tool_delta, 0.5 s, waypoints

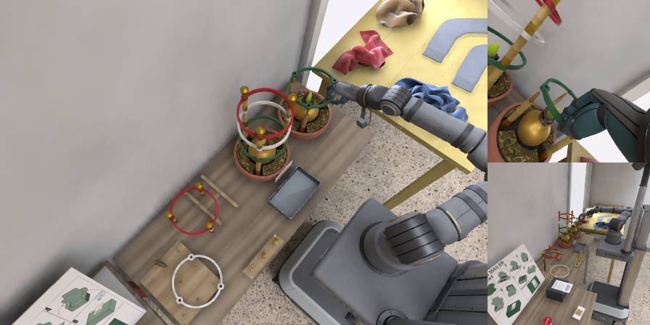R 262 889 584, -22 95 21, -68 -31 67, 3, tips 13 31 104, 20 46 106, 6 48 105. Base. Camera 1106, -1 92 39, 100 2 0

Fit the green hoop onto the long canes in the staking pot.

R501498508498501496497t502512496i499493498m499495498 B500500500
